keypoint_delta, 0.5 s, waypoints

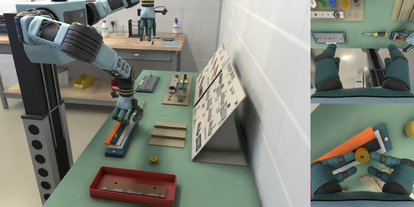R -114 533 966, 0 100 0, 63 0 78, 24, tips 19 -20 109, 19 20 109, -19 19 109, -19 -20 109. L -34 222 1275, 0 100 0, -18 0 -98, 112, tips 19 66 131, 19 -66 131, -19 -66 131, -19 66 131. Base. Camera 577, 0 41 91, 100 0 0

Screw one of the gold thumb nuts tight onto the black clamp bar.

R487500493499500533499500467t500504498i500495497m500495498r500505498 L500500500 B500500500
